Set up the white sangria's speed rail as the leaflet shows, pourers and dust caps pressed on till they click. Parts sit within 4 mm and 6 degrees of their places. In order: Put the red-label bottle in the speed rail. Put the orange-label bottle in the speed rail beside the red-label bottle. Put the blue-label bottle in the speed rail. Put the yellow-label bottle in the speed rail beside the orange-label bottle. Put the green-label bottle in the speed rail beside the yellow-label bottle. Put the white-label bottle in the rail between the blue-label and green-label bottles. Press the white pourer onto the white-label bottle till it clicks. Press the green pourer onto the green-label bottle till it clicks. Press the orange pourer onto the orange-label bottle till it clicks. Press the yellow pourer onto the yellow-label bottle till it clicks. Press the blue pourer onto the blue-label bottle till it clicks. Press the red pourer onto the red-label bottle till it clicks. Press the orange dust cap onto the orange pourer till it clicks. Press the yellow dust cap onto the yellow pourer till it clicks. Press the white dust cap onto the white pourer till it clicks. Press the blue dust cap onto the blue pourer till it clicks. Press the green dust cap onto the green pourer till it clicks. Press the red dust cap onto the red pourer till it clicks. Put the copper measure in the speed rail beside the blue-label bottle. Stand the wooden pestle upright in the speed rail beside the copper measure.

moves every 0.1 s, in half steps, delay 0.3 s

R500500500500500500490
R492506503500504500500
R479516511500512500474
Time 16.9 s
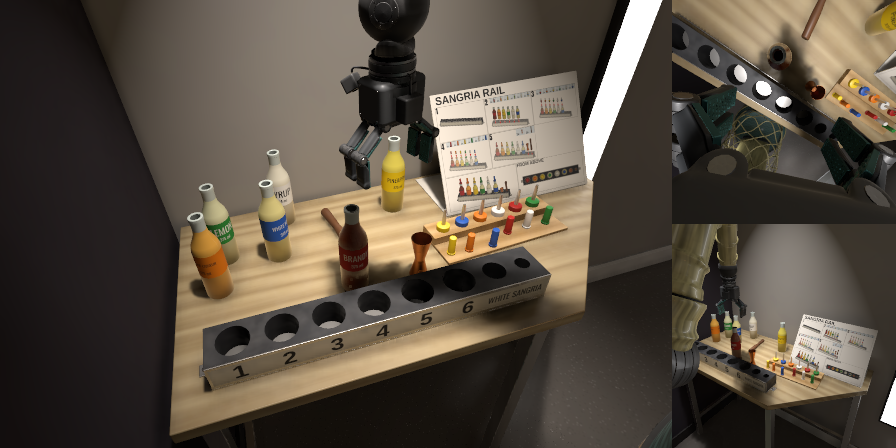C538 R513583387500600500583500556112e596447348

R463530520500518500500
R452542528500524500473
R450548530500528500500
R456544529502526502481
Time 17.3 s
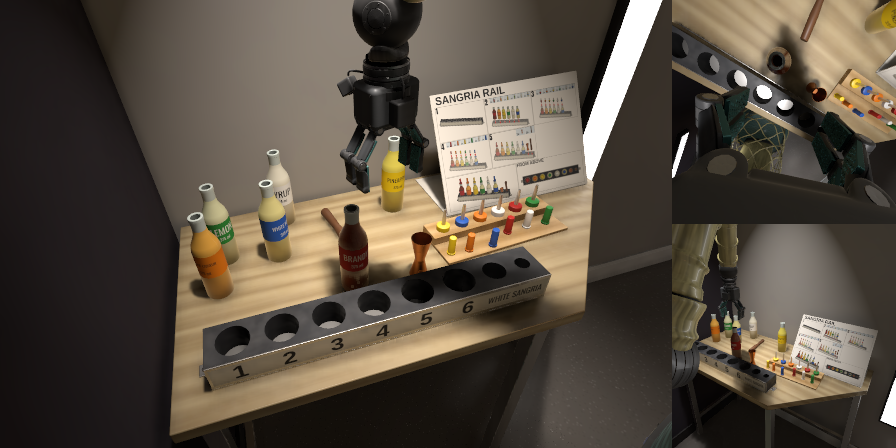C538 R510586388500600500586500551084e593448349

R465532523502520502500
R476522514500512502500
R487514508500506502500
R495508505502504500500
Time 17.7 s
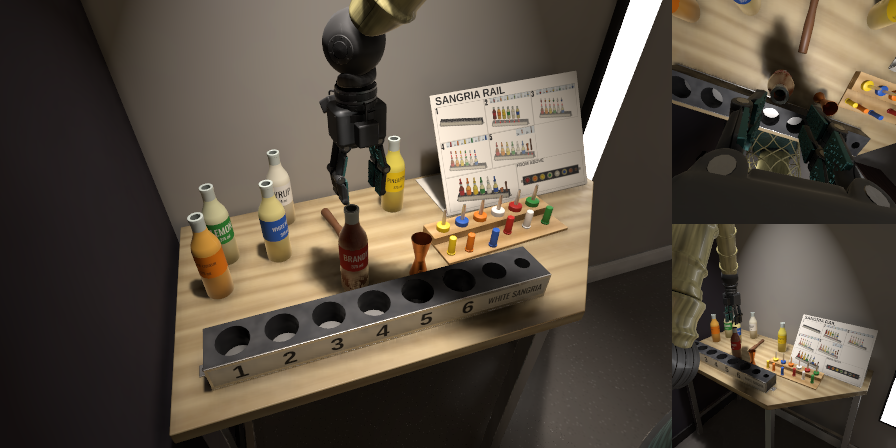C538 R499596395500600500594500534054e578454352

R498504502
hold
hold
hold
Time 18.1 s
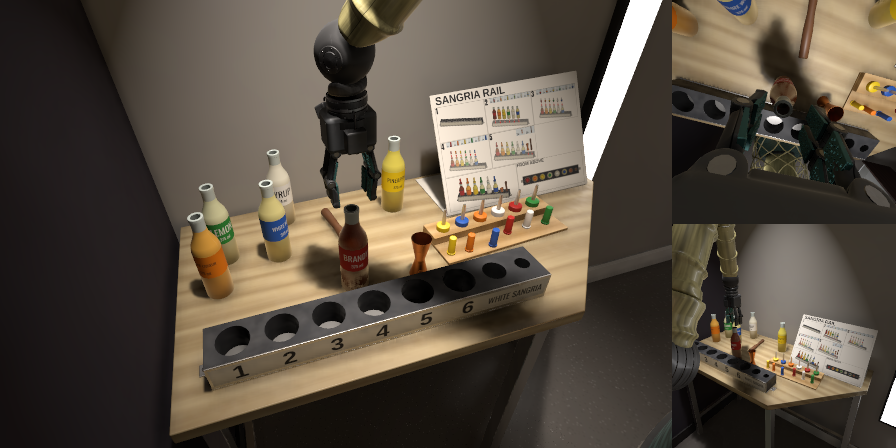C538 R497599396501600500596500529054e573457353

hold
R500504498
R500526498
R500550498500500500490
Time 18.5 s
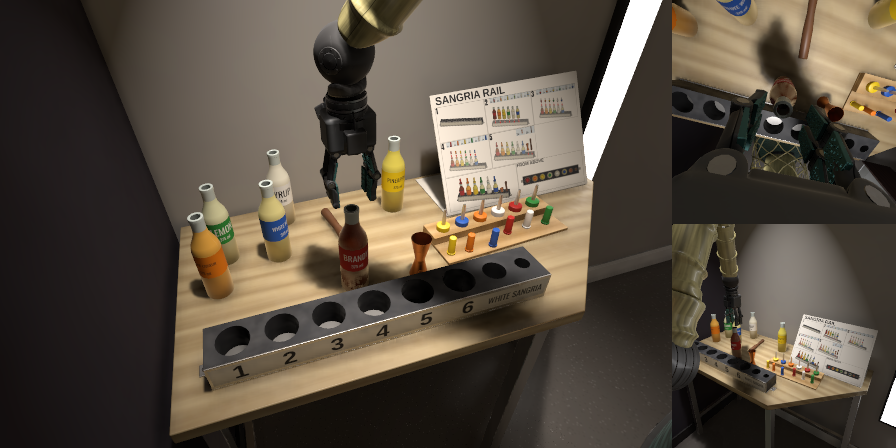C538 R497599397500600500596500529054e572457352

R500558500e479526523
R500550500e483524521
R502528500e487514510
R500506498
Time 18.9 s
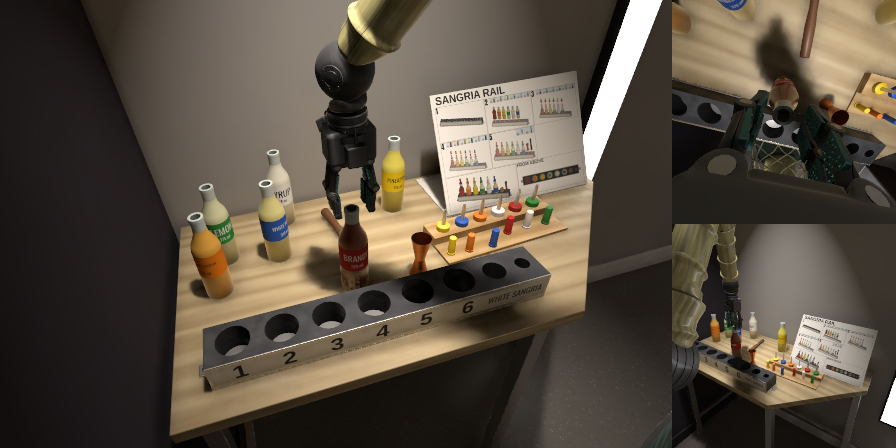C538 R497606396500600500596500529044e569460354

hold
R500500500500500500460
R500500500500500500460
R500500500500500500461
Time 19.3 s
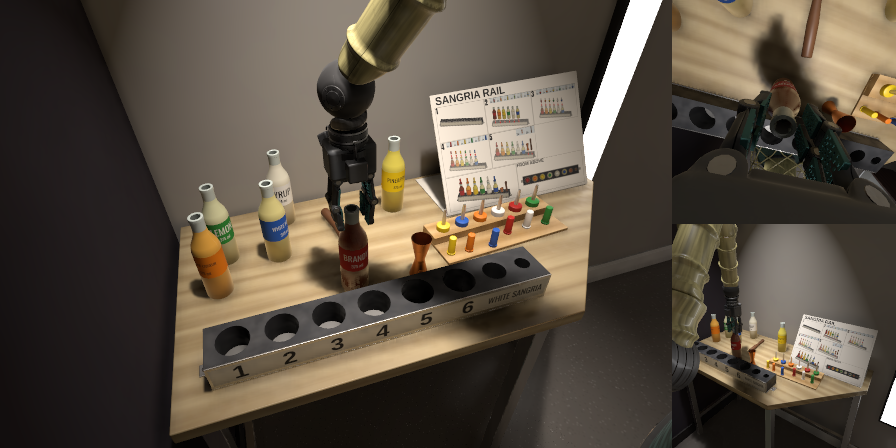C538 R497611396500600500596500529044e567463357

hold
hold
hold
hold
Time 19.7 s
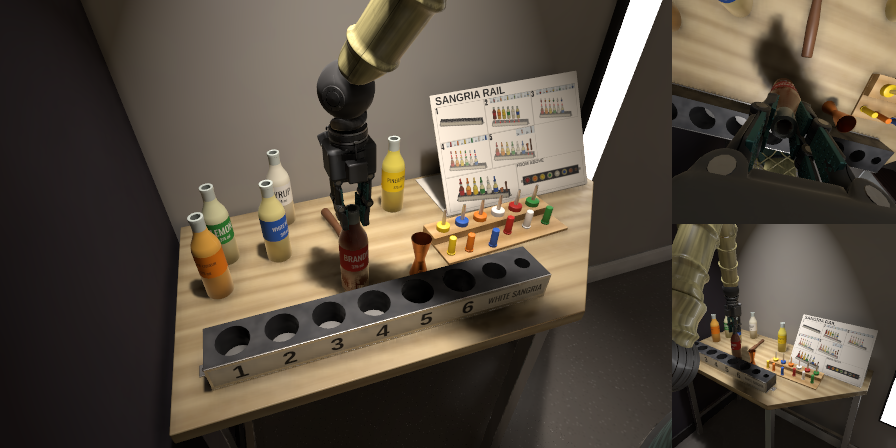C538 R497611396500600500596500529026e567463357

hold
R495474497
R489448492
R470428476
R451422459
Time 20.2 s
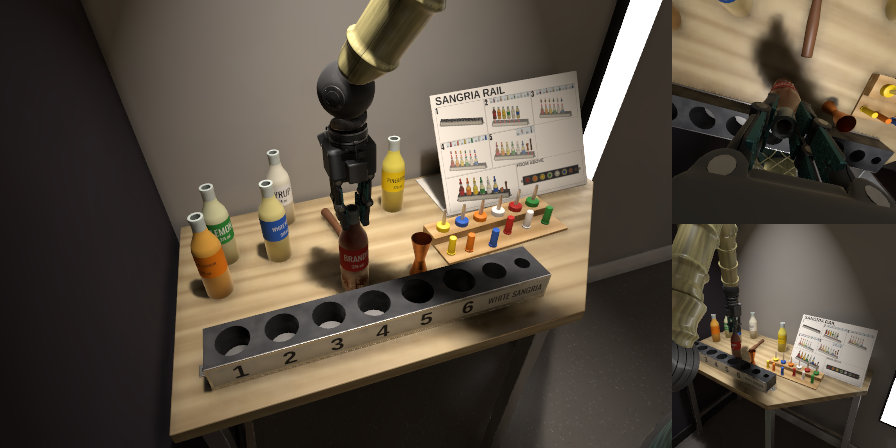C538 R497611396500600500596500529026e567463357

R436430449
R429444444
R426458440e470496464
R424470439
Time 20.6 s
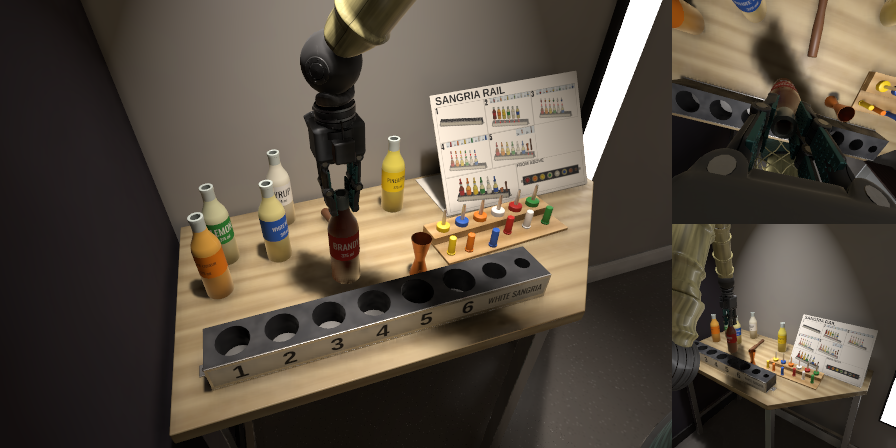C538 R492600393501600500596499529026e568457349

R421482435
R421492431
R421500431e451520469
R423506433e458526492
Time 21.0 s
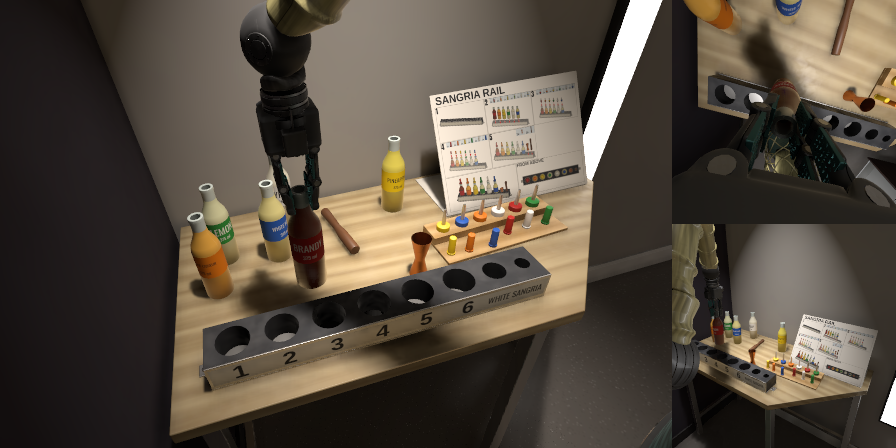C538 R474589378501600500596499529026e561456340

R428508436e465530511
R432508439e472534528
R448506451e480530531
R465504469e484520517
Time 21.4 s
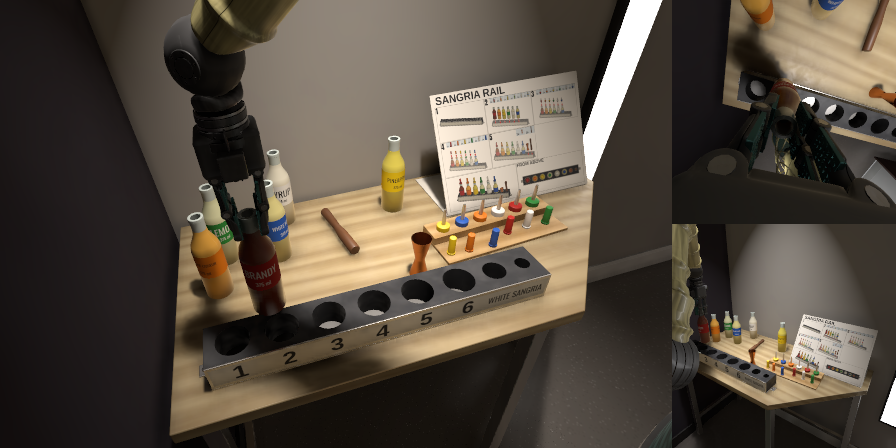C538 R457589363501600500596499529026e550461334

R481500485
R490498489
hold
hold
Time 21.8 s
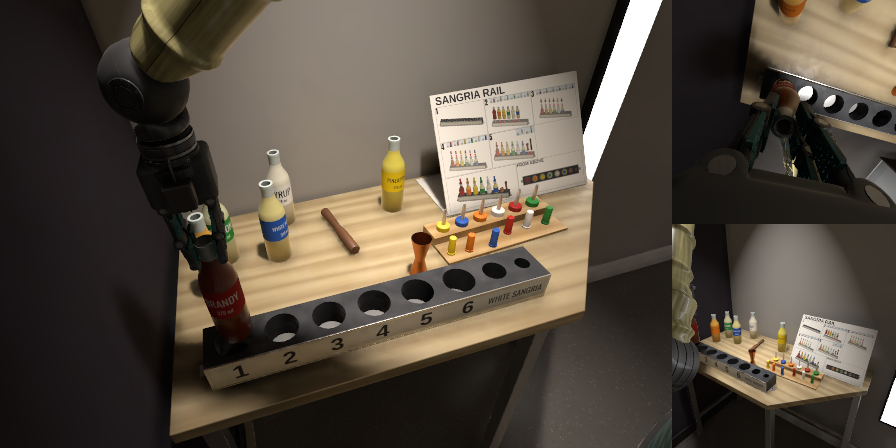C538 R445592353501600500596499529026e544467338

hold
R502496500
hold
hold
R502510498e500508514
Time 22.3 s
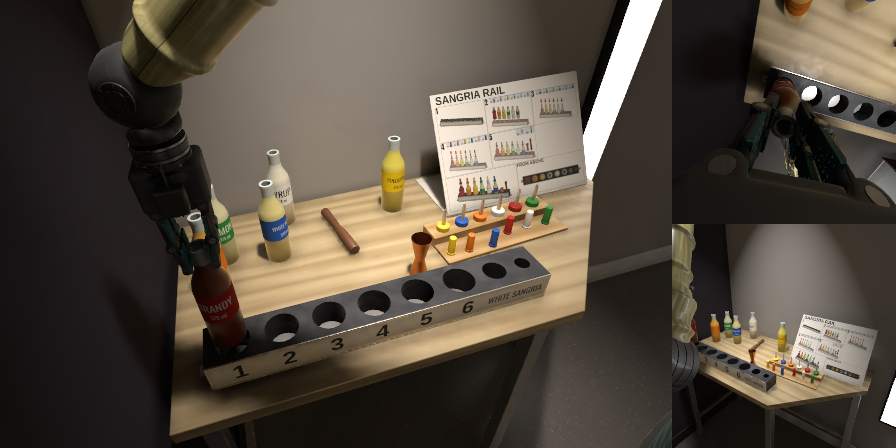C538 R443592351500600500596500529026e543468338

R504526497502500502500e498516527
R504536497e491518522
R502540498e484518513
R500548498e477524508
R500556500e475528506
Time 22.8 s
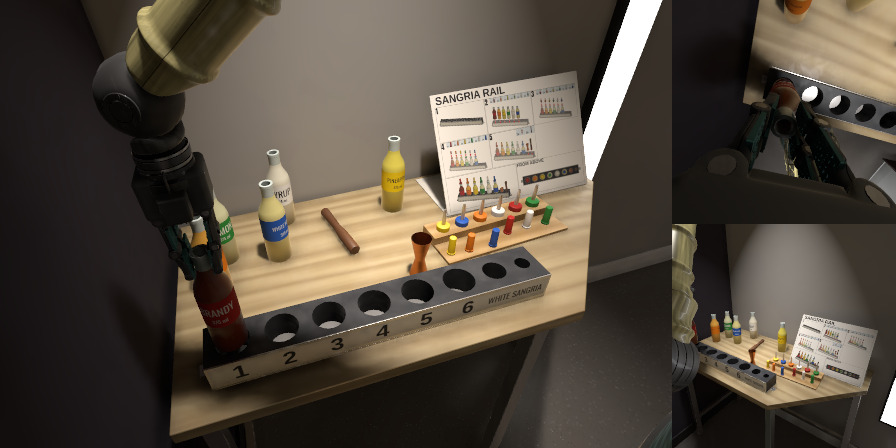C538 R444595351500600501596500529026e543469340

R502544502e480522503
R502524500e488512502
R502508498e494506501
Re496504501
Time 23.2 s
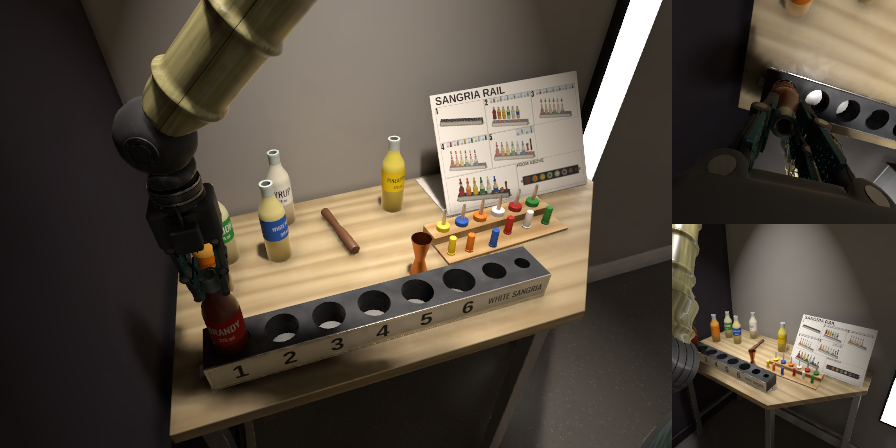C538 R443605351499600501596500529026e539474342

hold
hold
R502506500500500500526
R502504500
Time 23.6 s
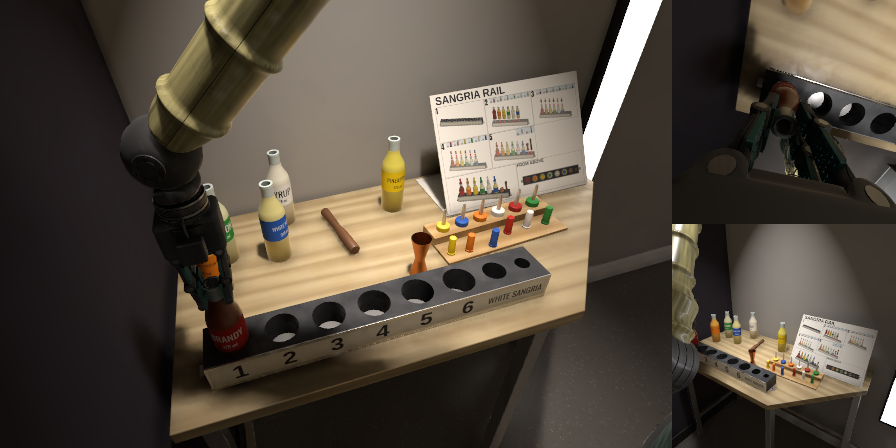C538 R444610351499600501596500529026e537476342

R502502500
R500492500500500500510
R502466498
R498442500
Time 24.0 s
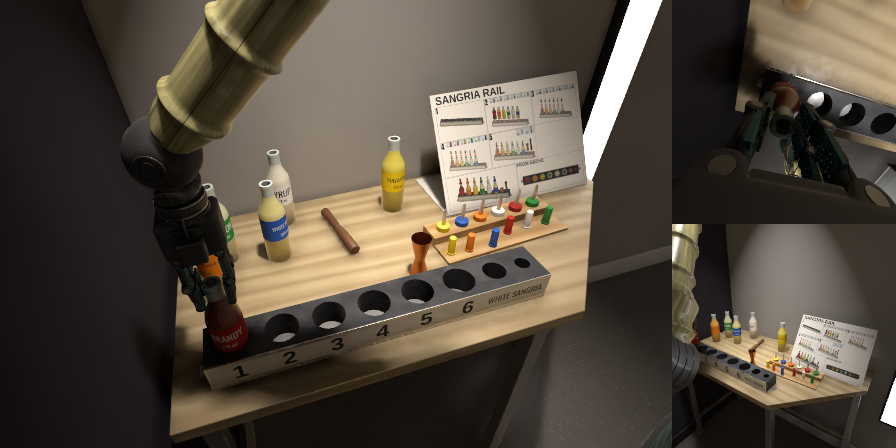C538 R444611351500600501596500529034e537476343

R489426520e526480508
R479424546e522492523
R467448574e505516536
R457476591
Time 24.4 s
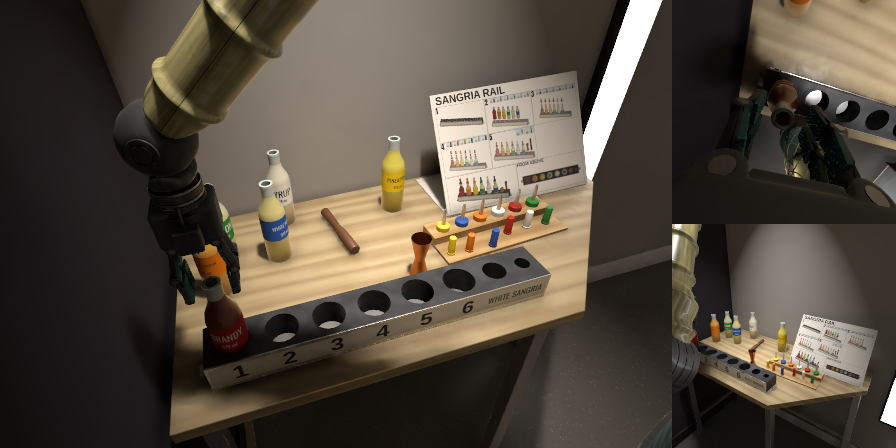C538 R444604351500600501596500529054e540473341

R452498598
R452510598500500500500
R456520596500500500500e469572547
R457524591
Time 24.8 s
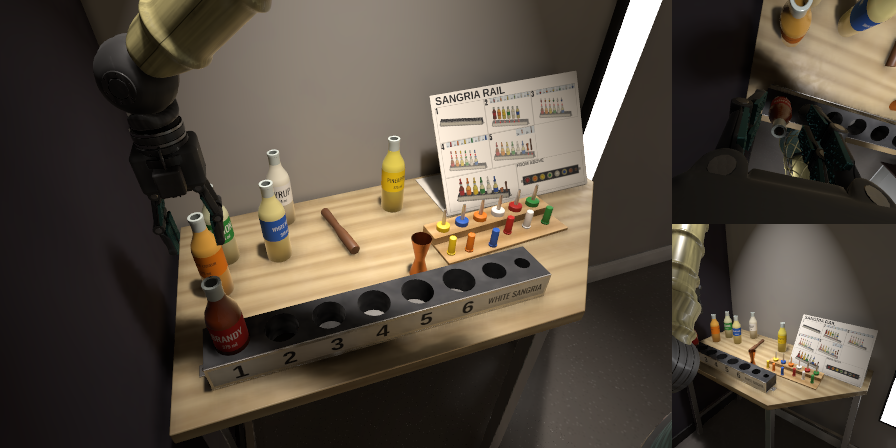C538 R438592363500600501596500529054e541476348

R466524572
R477518548
R487510524
R494506511500500502500
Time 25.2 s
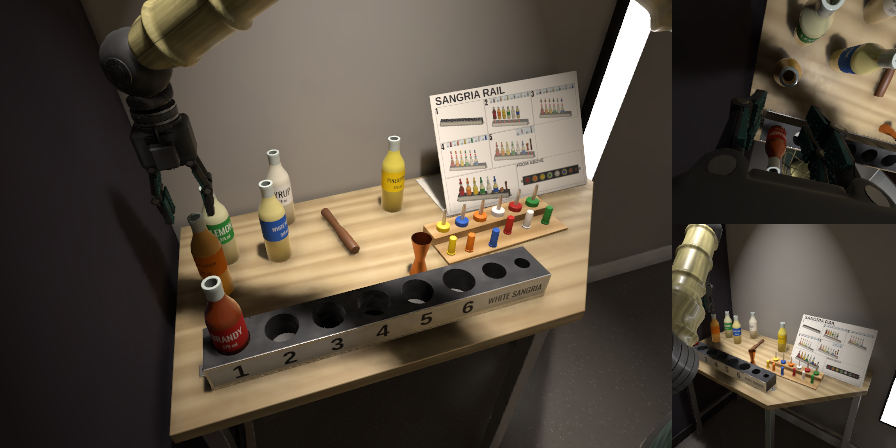C538 R427596387500600500596500529054e535491358

R497502507
R498500502
hold
hold
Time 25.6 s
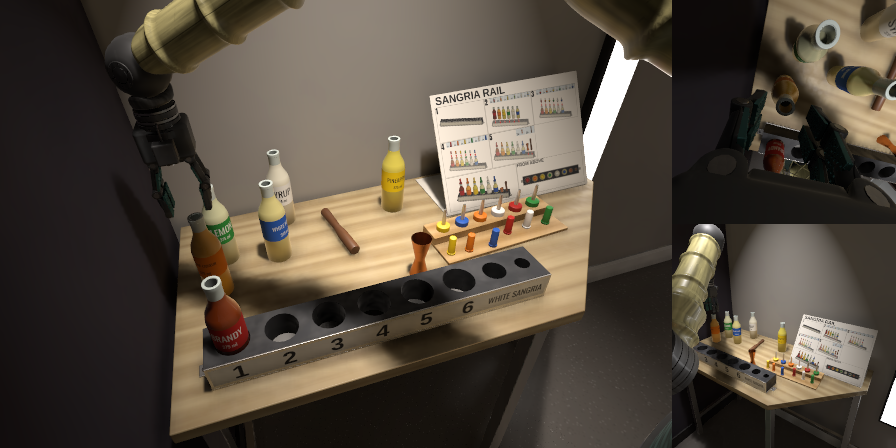C538 R424598394500600500596500529054e532498361

hold
R502528500
R504554499500500500490
R502562500
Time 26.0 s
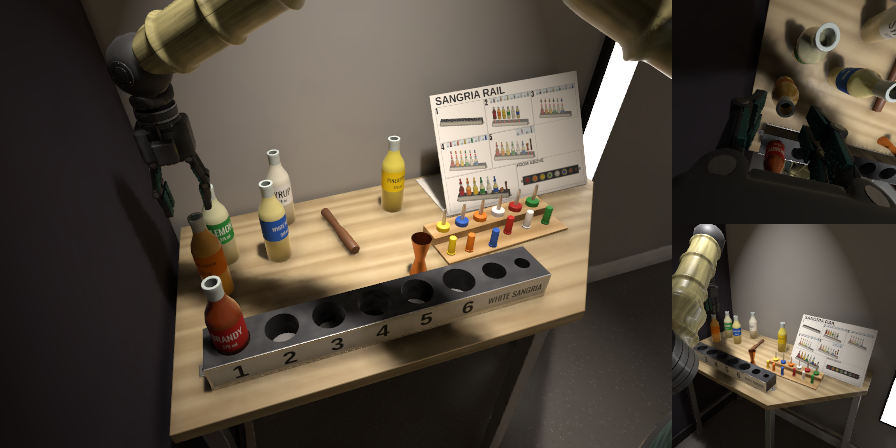C538 R423598395500600500596500529054e532498361

R500550502
R502526500
hold
R500500500e503504506
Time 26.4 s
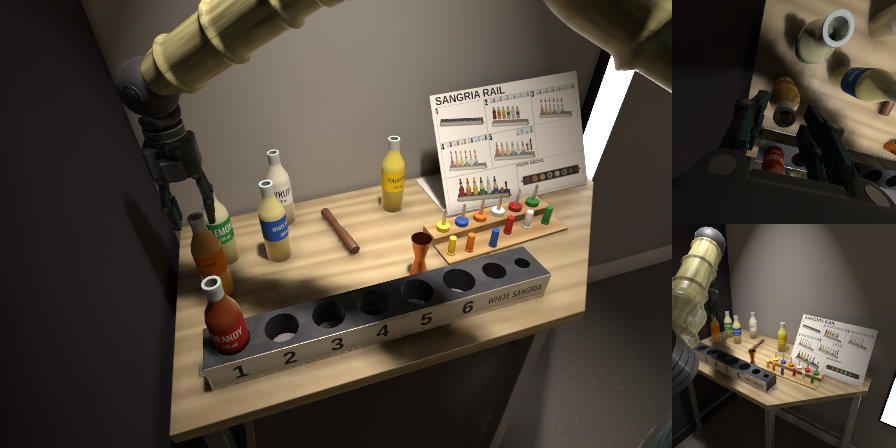C538 R424608395500600500596500529044e530502362

R500500500500500500460
R500500500500500500460
R500498498500500500461
hold
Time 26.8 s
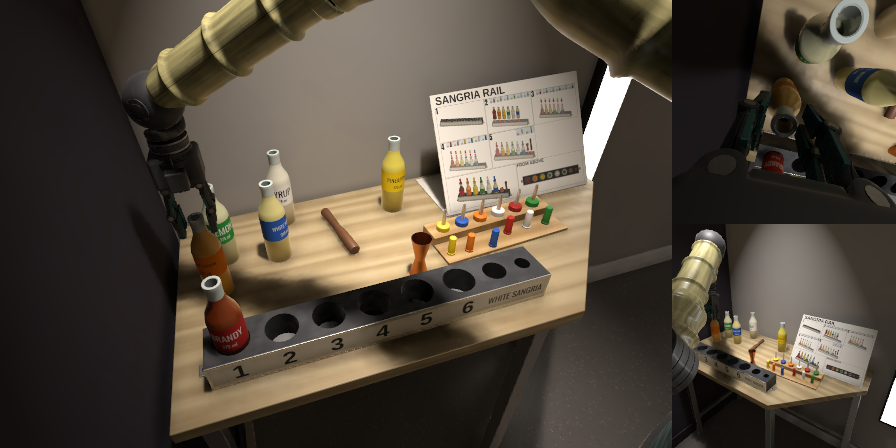C538 R424611395500600500596500529044e530503363

hold
hold
hold
hold
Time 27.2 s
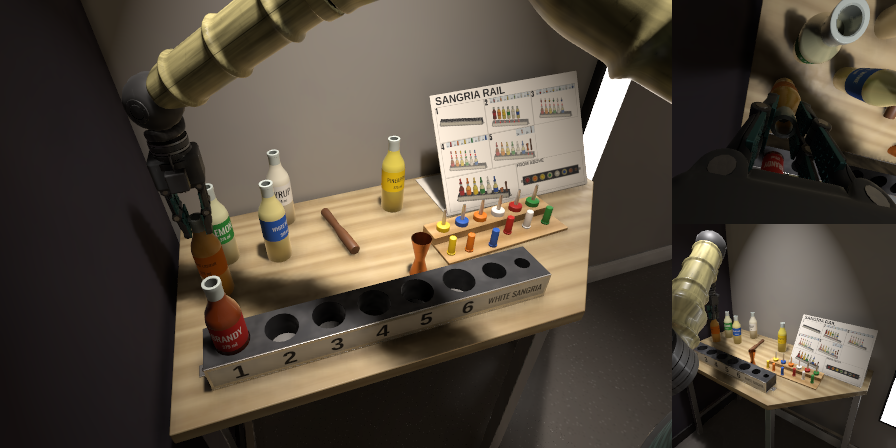C538 R424611395500600500596500529025e530503363

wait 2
R503474495
R511448492
R532428481
R552420466
R564424456e558412483
R569438449e562416483
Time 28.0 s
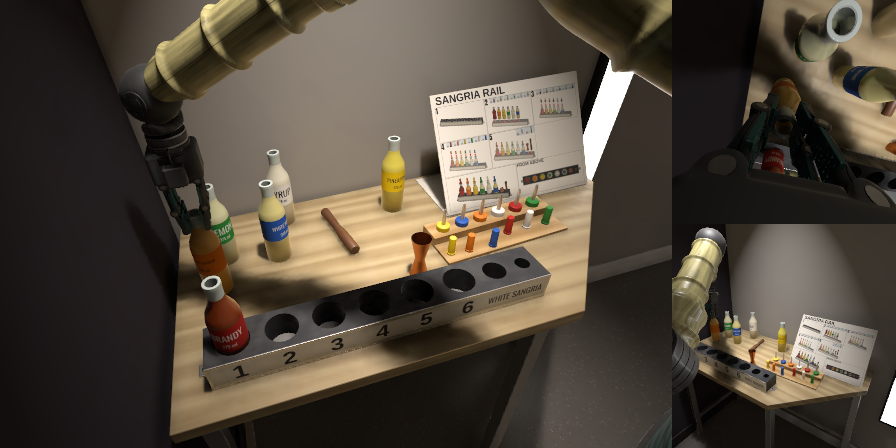C538 R425607394500600500596500529025e531500362

R572458441e557424477
R573472434e553432474
R570486429e546440471
R568496427e540446468
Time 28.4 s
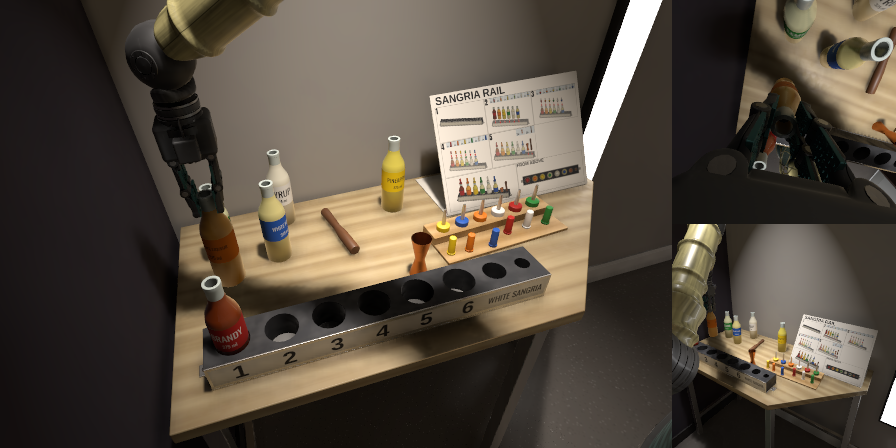C538 R438592385499600500596501529025e544481358

R566504427e533454467
R561506432e528462470
R545504449e519474477
R529502465e512484486
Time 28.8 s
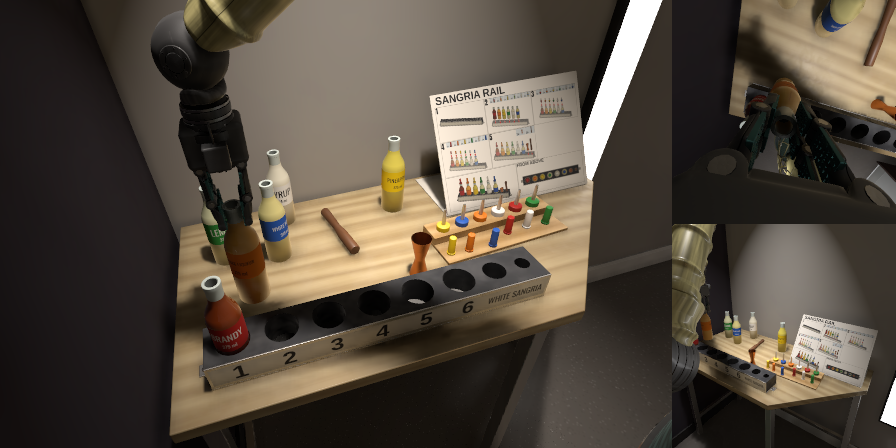C538 R453590370499600500596501529025e555467352

R515500481
R509500491
hold
R502496498
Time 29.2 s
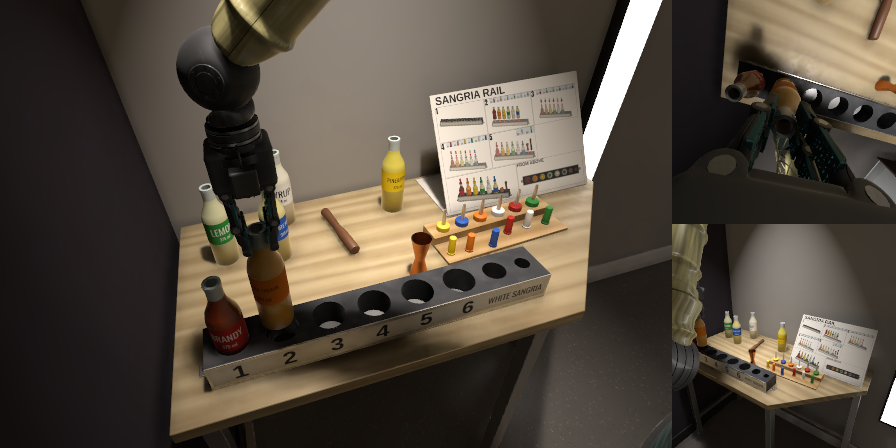C538 R463591358500600500596500529025e559460346

hold
hold
hold
R498510500
R498526502
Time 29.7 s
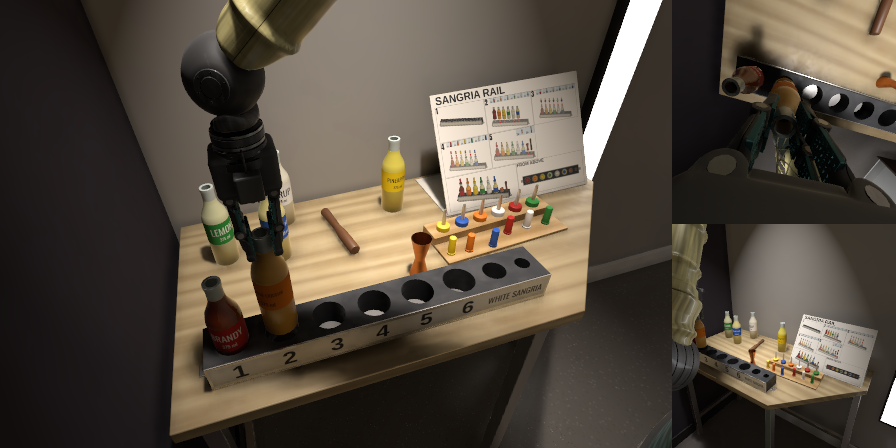C538 R464592357500600500596500529025e560460346

R498536500
R500540500
R502548500
R502556500
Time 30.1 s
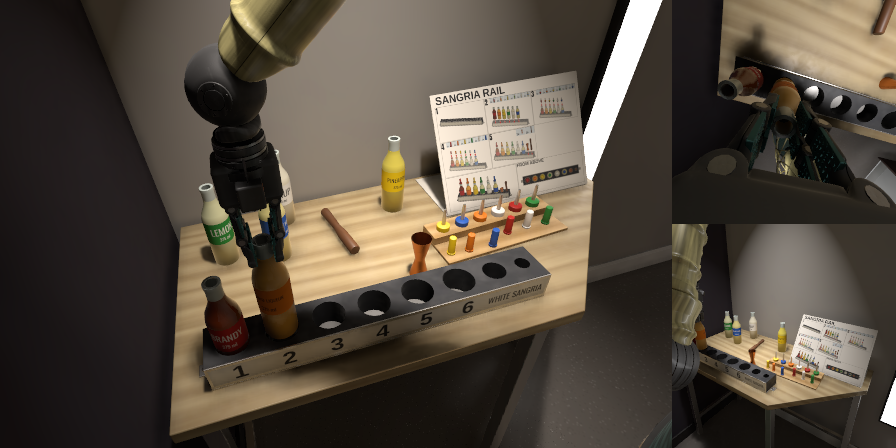C538 R464596357500600500596500529025e558461346

R500546500e477524510
R500526500e487516508
R502508498e495506505
hold
